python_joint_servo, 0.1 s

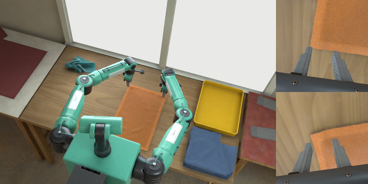R joints 81 12 -88 43 -96 84 -58, 788 -138 50, -1 0 -100, -100 0 1, 38. L joints 84 12 -98 44 92 -80 -58, 786 133 53, 0 0 -100, -100 1 0, 38. Torso joints 608. Base. Camera -481 -323 1780, 56 17 -81, 33 -94 3
right.servo_j([1.409, 0.210, -1.531, 0.759, -1.682, 1.463, -1.016])
right.gripper.move(0.038)
left.servo_j([1.475, 0.205, -1.702, 0.774, 1.607, -1.397, -1.008])
left.gripper.move(0.038)
torso.move(0.608)
base.move(0.000, 0.000, 0.000)

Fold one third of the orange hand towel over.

right.servo_j([1.418, 0.216, -1.529, 0.770, -1.680, 1.472, -1.011])
left.servo_j([1.483, 0.211, -1.698, 0.785, 1.607, -1.408, -1.002])
